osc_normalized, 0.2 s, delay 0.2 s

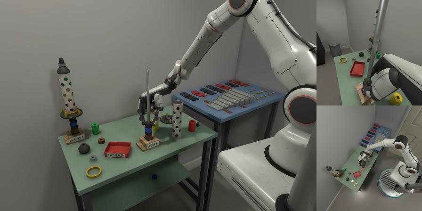R 580 273 849, -36 26 -90, 62 78 -3, 14, tips 22 41 177, 21 90 178, 10 63 89, -14 61 80, -31 60 72. Base. Camera -230 553 1330, 84 -34 -42, -38 -93 0

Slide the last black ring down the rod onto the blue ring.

[0.000, 0.000, 0.000, 0.000, 0.000, 0.000, 0.74, 0.004, -0.019, 0.001, -0.001, 0.012, 0.001, 0.000, 0.000, 0.000, 0.000, 0.000, 0.000, 0.000, 0.000, 0.000, 0.000, 0.000, 0.000]
